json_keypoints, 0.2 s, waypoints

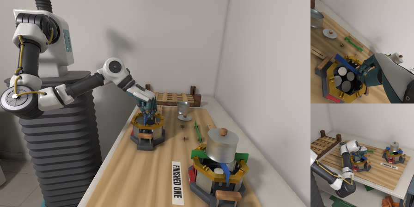R 441 -394 125, 9 -2 -100, 96 -27 9, 0, tips 15 40 124, 23 54 125, 6 52 125, -11 43 56, -22 42 51. Base. Camera 354 -969 391, 19 92 -35, 98 -20 1
{"arm": {"points": [430.7, -391.2, 244.2, 431.9, -391.2, 123.8, 451.0, -396.6, 125.6], "thumb": [14.8, 39.6, 124.4], "index": [23.3, 53.7, 125.1], "middle": [6.1, 51.9, 125.4], "ring": [-10.6, 43.0, 55.6], "little": [-22.1, 42.1, 51.2]}, "base": [0.0, 0.0, 0.000]}

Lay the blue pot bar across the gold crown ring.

{"arm": {"points": [429.0, -392.0, 240.6, 430.8, -391.2, 120.2, 450.7, -395.8, 122.2], "thumb": [14.9, 54.5, 119.1], "index": [22.4, 47.7, 122.8], "middle": [5.4, 43.7, 121.4], "ring": [-10.3, 42.8, 55.6], "little": [-21.4, 41.2, 52.0]}, "base": [0.2, -0.1, 0.000]}
